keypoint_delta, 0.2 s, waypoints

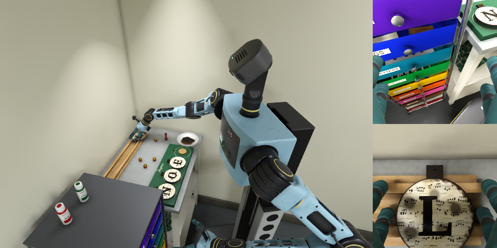R -347 899 1179, -55 82 14, 25 0 97, 104, tips 19 -60 131, 19 60 131, -19 60 131, -19 -60 131. L 6 826 417, -71 52 48, 57 1 82, 112, tips 19 66 131, 19 -66 131, -19 -66 131, -19 66 131. Base. Camera 939, 0 57 82, 100 0 0

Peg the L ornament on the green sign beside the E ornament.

R500504499501500506499500497i500499500m500499500r500500500 L500500500 B500500500
